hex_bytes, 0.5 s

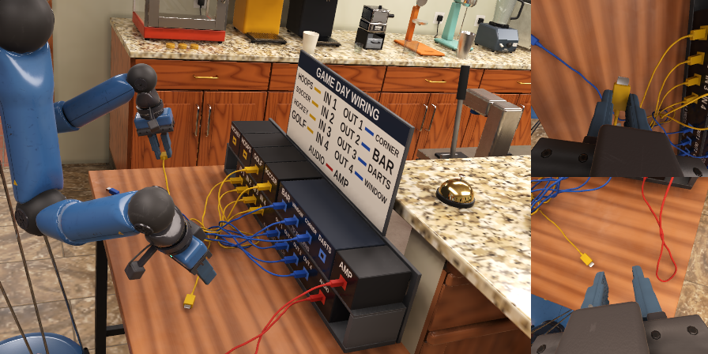R -32 669 914, 38 81 45, 74 2 -67, 34. L -187 686 1454, 28 95 14, 96 -28 3, 20. Base. Camera 1662, 6 44 89, 99 -14 0

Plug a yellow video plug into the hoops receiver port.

800800800800800800A3E981A6488B834724C77FFF800800800
